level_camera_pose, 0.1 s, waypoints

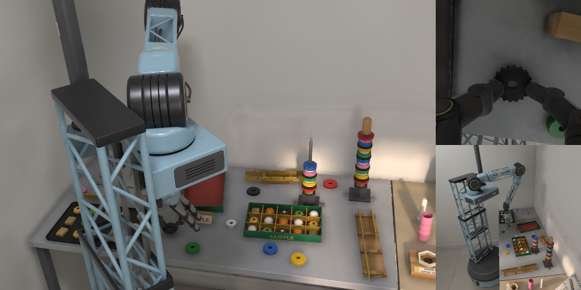R -248 1201 1473, 2 100 1, 100 -2 -9, 28, tips 0 -18 176, 30 109 169, 0 33 178, -30 109 169. Base. Camera 2009, -3 51 86, 100 6 0
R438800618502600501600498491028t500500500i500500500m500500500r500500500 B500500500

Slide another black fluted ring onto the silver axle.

R440795618502600501600498491013t500508497i500492505m500487496r500491505
